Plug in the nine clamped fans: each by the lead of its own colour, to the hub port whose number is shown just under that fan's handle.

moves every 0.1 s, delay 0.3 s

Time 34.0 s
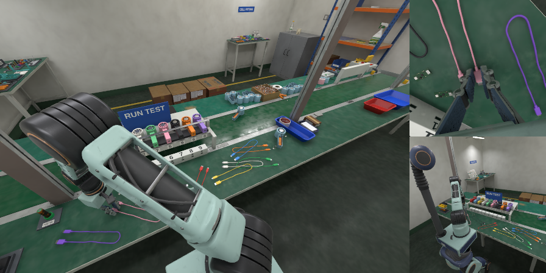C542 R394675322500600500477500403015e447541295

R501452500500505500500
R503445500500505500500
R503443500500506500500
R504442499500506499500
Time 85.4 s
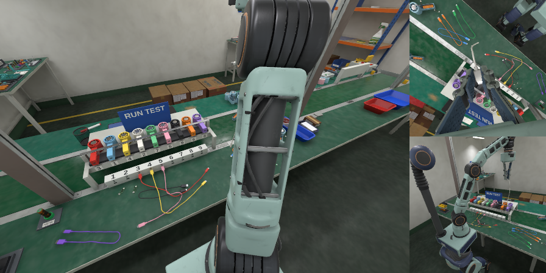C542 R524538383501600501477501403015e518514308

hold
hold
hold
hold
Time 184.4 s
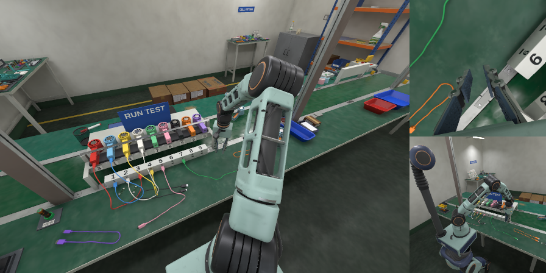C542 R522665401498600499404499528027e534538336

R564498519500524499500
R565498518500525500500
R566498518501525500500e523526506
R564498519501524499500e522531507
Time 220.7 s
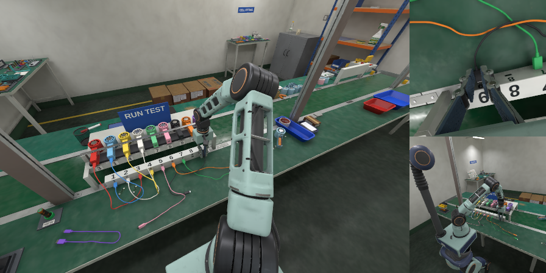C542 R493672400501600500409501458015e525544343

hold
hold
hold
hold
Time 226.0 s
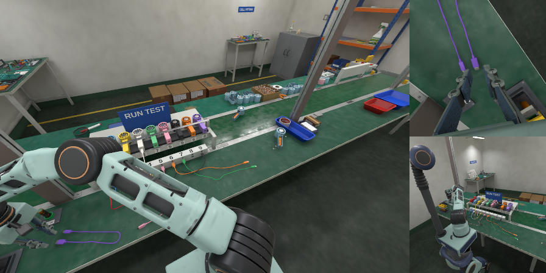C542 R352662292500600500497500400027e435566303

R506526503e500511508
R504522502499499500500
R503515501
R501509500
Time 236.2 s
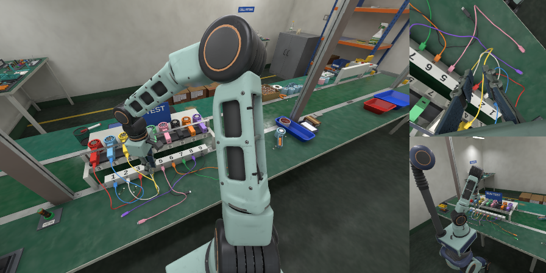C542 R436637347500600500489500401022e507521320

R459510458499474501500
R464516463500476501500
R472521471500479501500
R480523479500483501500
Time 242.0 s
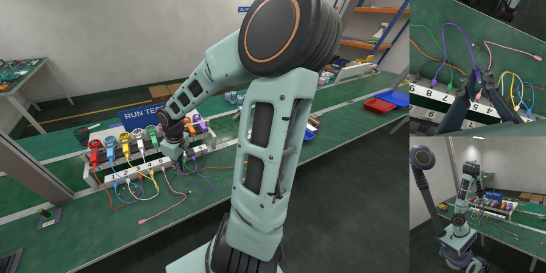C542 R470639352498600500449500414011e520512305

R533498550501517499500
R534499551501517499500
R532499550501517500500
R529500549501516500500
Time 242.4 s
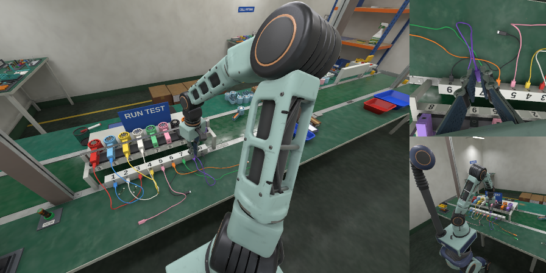C542 R485638374498600501428499431011e527517313

R525501548501514500500e508521524
R516505546501511499500e504524526
R507508541501508499500
R499509534
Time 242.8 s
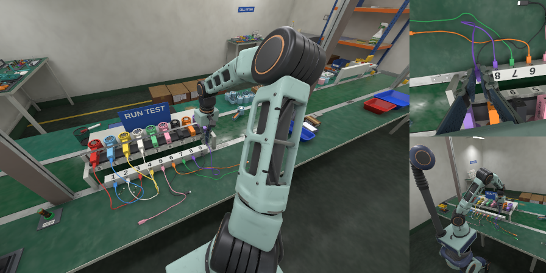C542 R499638395499600501413499450011e531525323

R494508525
R494506516502500500500
R496503508
hold
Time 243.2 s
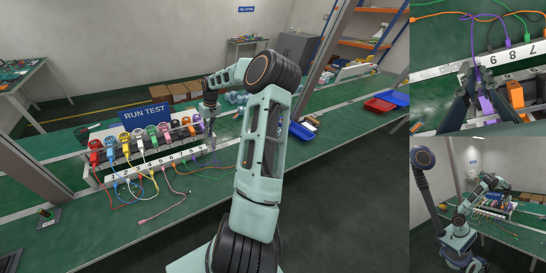C542 R501641411499600501409500459011e531535334

hold
R500500500
hold
hold
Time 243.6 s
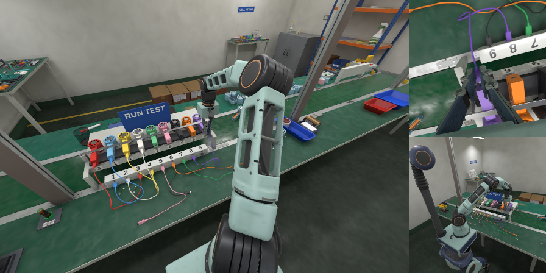C542 R500642415499600503409501459011e530538337

hold
hold
hold
hold
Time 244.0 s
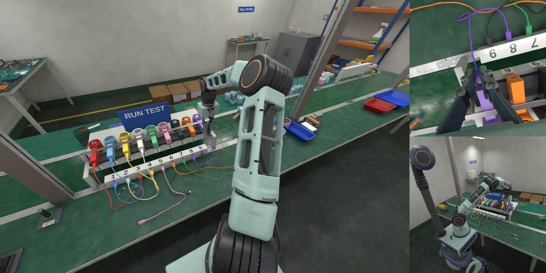C542 R500642415499600503409501459011e530538337

R499501502
R499502504499501501500
R498502505
R498501505500500500500
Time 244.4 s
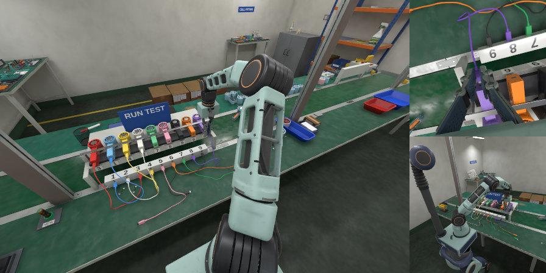C542 R500642415499600503409501459011e530538337

R497500505
R497500506
R496500507
R496500508
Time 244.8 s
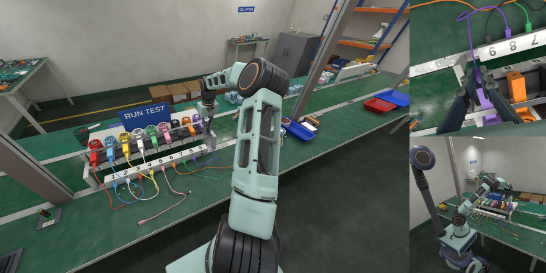C542 R499643417499600502409500459011e529541339

R496500509
R496500509
R495500511
R494500513
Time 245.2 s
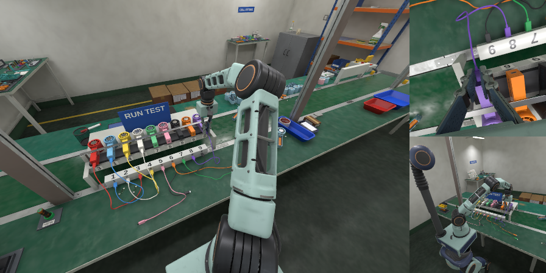C542 R498643418499600501409500459011e528542341

R493500515
R493500517
R493500517
R493500515
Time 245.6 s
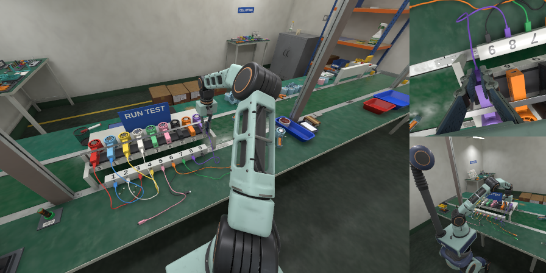C542 R498643419500600499409500459012e527544343

R500502500500500500500
hold
hold
hold
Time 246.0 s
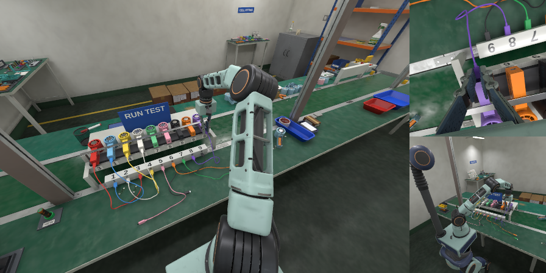C542 R497643421500600499409500459011e526546344

hold
hold
R500501500500500500512
hold
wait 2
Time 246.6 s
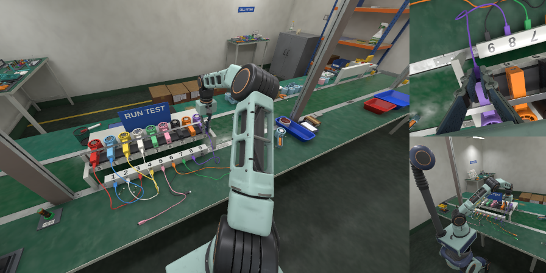C542 R498643420500600499409500459011e526545343

R500499500
R500495499
R500489497
R500482494500502500500
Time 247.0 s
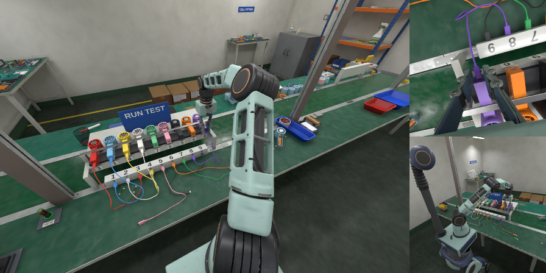C542 R498643420500600499409500459023e526545343

R499480487499506500500
R495482476499512500500
R491489463500519500500
R487496451500526500500
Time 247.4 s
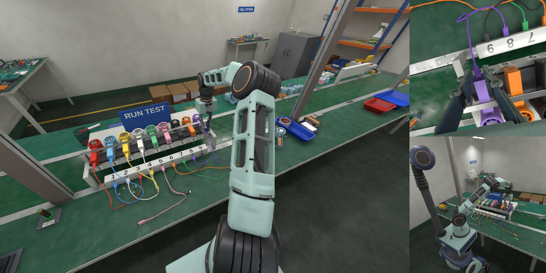C542 R498639418500600499408500460023e526542341

R484502443500531500500
R483505441500532500500e489469464
R483505440499533500500
R484505440499533500500
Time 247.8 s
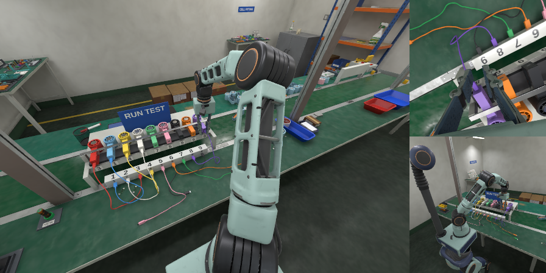C542 R494634403500600499401500487023e525529329

R483506440499533500500
R483508440499533500500
R484514443499533500500
R486522449499533500500
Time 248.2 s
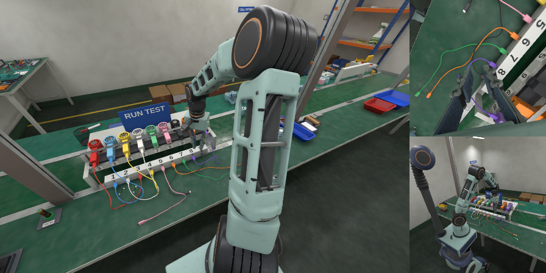C542 R487636378500600500406500535023e518516312

R489529458499532500500
R492535470499529500500
R495533481499523500500
R497525490499516500500
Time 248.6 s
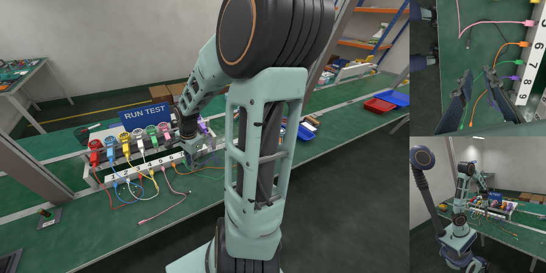C542 R480642354500600501434499575023e511510300

R499515496499508500500
R500506499500503500500
hold
hold
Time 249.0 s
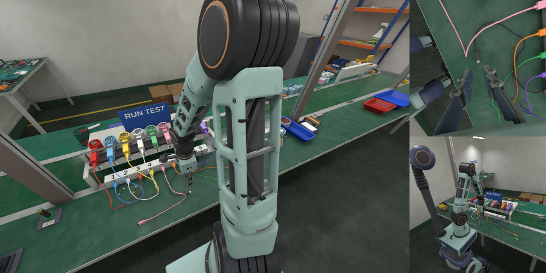C542 R477655344500600500464500593023e506512304

hold
R498505500
R496512499e498506512
R493521499500501500500
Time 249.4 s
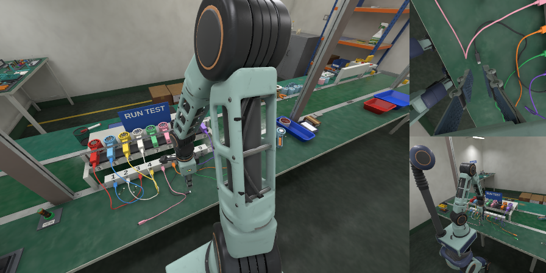C542 R477657344500600500466500594023e505513306

R491528499
R491530498500501500500
R492528498
R495522499500501501500
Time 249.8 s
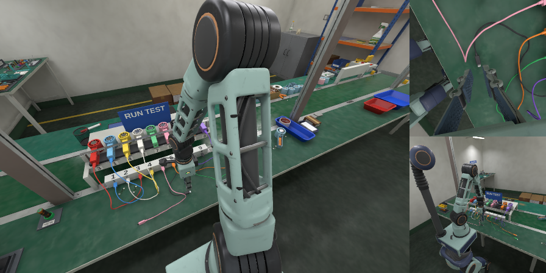C542 R475662343500600500467500594023e503516311

R497515499
R500509500
R500505500
R500502500
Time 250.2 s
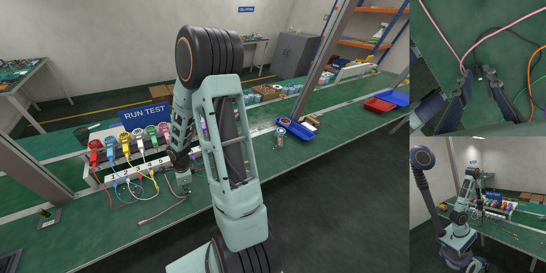C542 R472674343500600500468500595023e496522319

hold
R500500500
R500500500500500500476
hold
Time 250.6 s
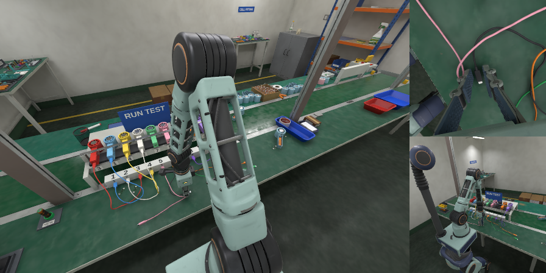C542 R472677343500600500468500595023e494524321

hold
hold
hold
hold
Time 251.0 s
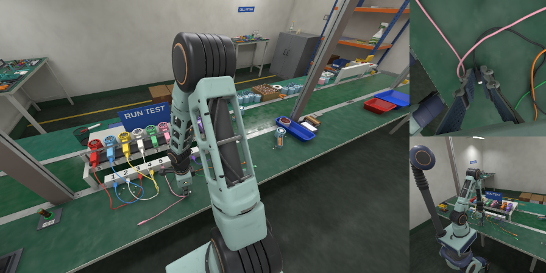C542 R472676343500600500468500595012e494524321

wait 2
R501497500
R502492500500499500500
R504482501500496500500
R506471501500492499500
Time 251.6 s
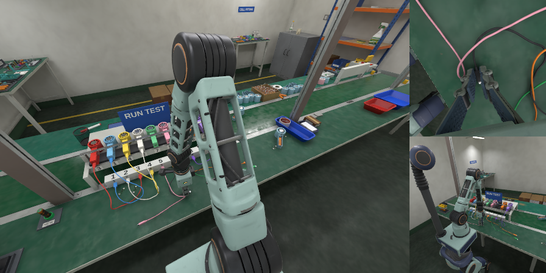C542 R472676343500600500468500595011e494524321

R508460501500486499500
R511455501500481500500
R517462501499477500500
R522476501499475500500
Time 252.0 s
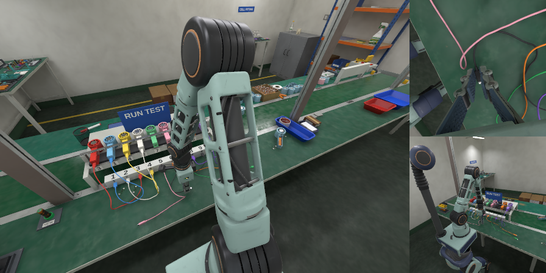C542 R474667343500600500460500592011e499519316

R525492503499474499500
R528500504500473499500e518500501
R526494507500473499500e518499496
R521482511500473500500
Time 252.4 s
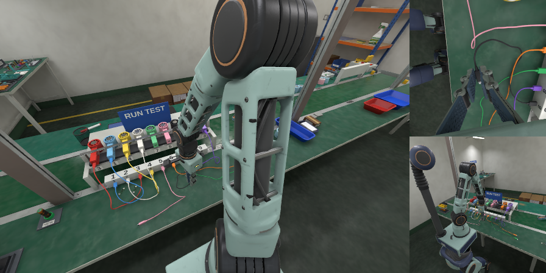C542 R482653344500600500431500573011e510512303

R509471517500474499500
R499466526500473499500
R487472536500473499500
R478480544500473500500
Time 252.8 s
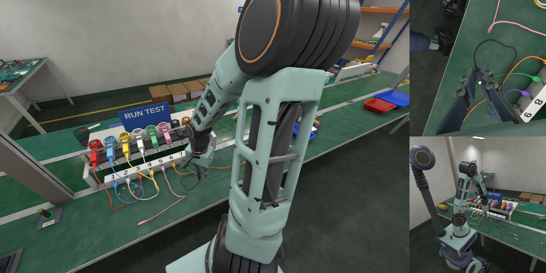C542 R492648347501600500408501540011e518510300

R471489549500474500500
R468494551500474500500
R469499550501475500500e501527546
R471504549501478500500
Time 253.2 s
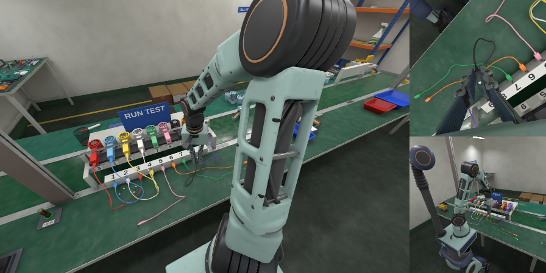C542 R485637363502600500400502501011e520511303

R476509546501484501500
R481513541501489501500
R486513534502494500500
R490511526502498500500
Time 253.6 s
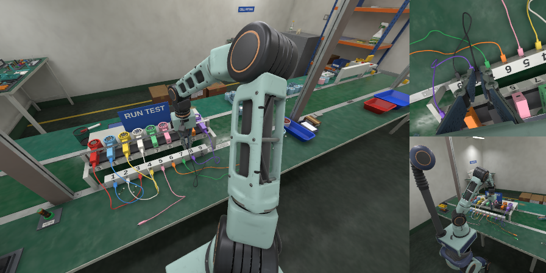C542 R473637385502600500406502467011e520523323

R494506515
R497503508
hold
hold
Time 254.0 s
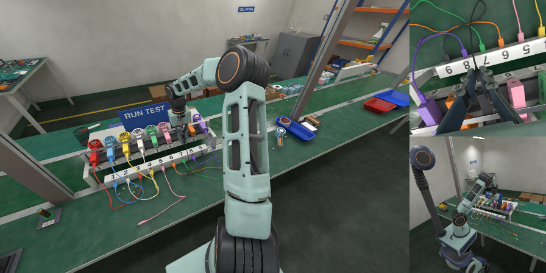C542 R468642398502600501409502460011e516534335

hold
hold
hold
hold
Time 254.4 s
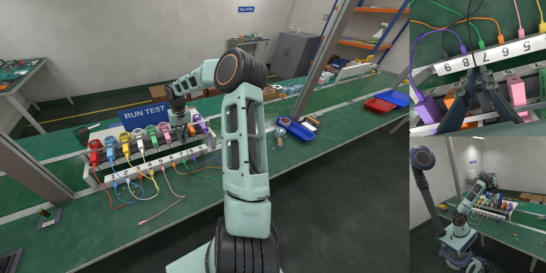C542 R467643400502600502408502460011e515535336

hold
hold
hold
hold
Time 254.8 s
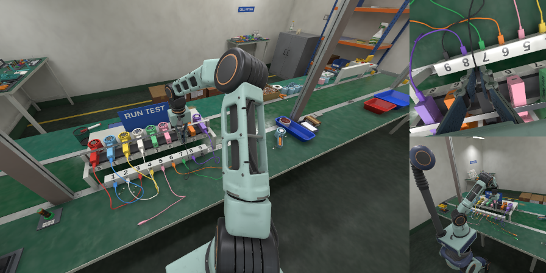C542 R467643400502600502408502460011e515535336

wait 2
R500500502500499500500
R500500504499499501500
R499500505499499501500
R498500505
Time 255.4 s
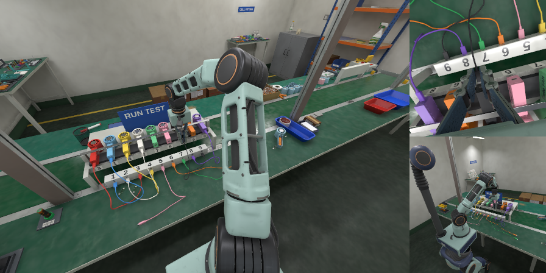C542 R467643400502600502408502460011e515535336

R497499505
R497500506
R497500507
R497500508
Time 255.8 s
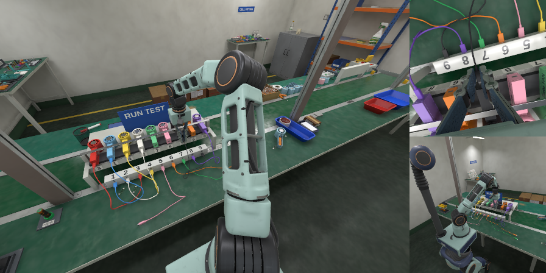C542 R467643401501600501409501459011e515537338

R496500509
R495500511
R495500513
R494500513
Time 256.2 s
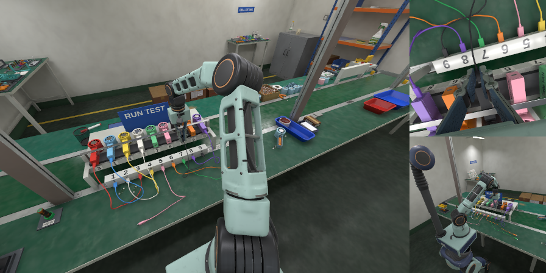C542 R466642403502600499409501459011e514538339

R494500514
R493500516
R493500517
R493500516
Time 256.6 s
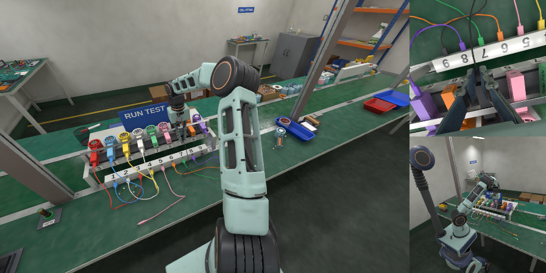C542 R465642404502600498409501459011e512540341

hold
hold
hold
R497499508e506497498
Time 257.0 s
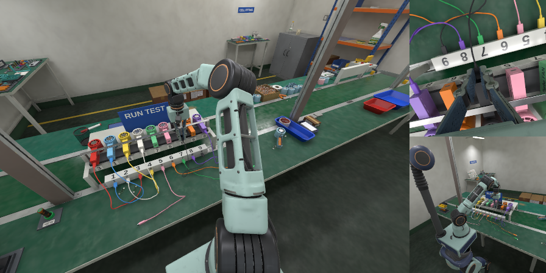C542 R464643406503600497409501459012e511542342

R499499503504500502512
R499499502
hold
R501500503
